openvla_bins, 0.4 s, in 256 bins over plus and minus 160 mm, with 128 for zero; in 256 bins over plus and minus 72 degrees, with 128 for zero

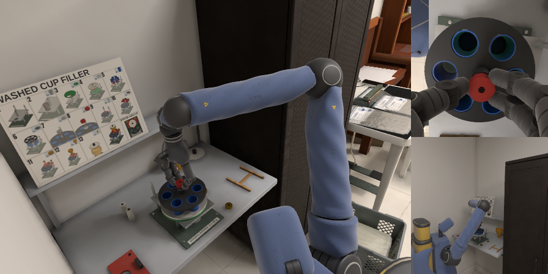R -89 159 975, 7 83 55, -73 -33 60, 22, tips 0 -23 176, 15 21 177, -15 22 177. Base. Camera 838, -10 -84 -54

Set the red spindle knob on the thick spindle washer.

129 128 128 122 78 93 50 128 123 129 128 132 129 128 132 129 128 128 128
